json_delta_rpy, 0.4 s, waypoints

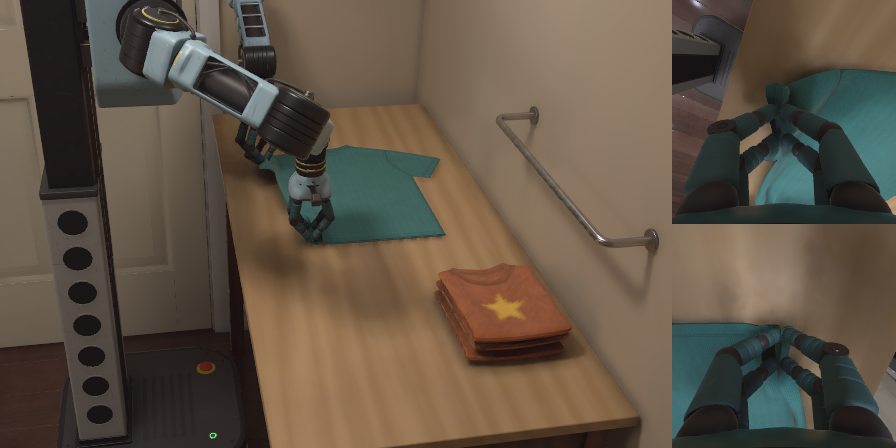R 353 -140 805, 0 0 -100, -100 1 0, 0, tips 19 -10 130, 19 6 131, -19 3 130, -19 -13 130. L 289 148 838, 0 0 -100, 89 46 0, 0, tips 19 2 130, 19 -13 130, -19 -11 130, -19 4 130. Base. Camera 88 -1633 1732, 18 84 -52, 98 -19 3

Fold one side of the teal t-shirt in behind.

{"right": {"position": {"x": 11.6, "y": 0.0, "z": 9.7}, "thumb": {"thumb_x": -0.1, "thumb_y": 25.0, "thumb_z": -14.6}, "index": {"index_x": 0.0, "index_y": -35.1, "index_z": -26.5}, "middle": {"middle_x": 0.0, "middle_y": -32.4, "middle_z": -25.6}, "ring": {"ring_x": 0.0, "ring_y": 33.7, "ring_z": -21.6}}, "left": {"position": {"x": 36.8, "y": -1.0, "z": 33.0}, "rotation": {"roll": -0.1, "pitch": 0.1, "yaw": -11.0}, "thumb": {"thumb_x": -0.1, "thumb_y": -23.2, "thumb_z": -15.6}, "index": {"index_x": 0.0, "index_y": 34.8, "index_z": -21.4}, "middle": {"middle_x": 0.0, "middle_y": 32.3, "middle_z": -20.8}, "ring": {"ring_x": 0.0, "ring_y": -31.6, "ring_z": -23.9}}, "base": {"forward": 0.0, "left": -0.1, "turn_left": 0.0}}
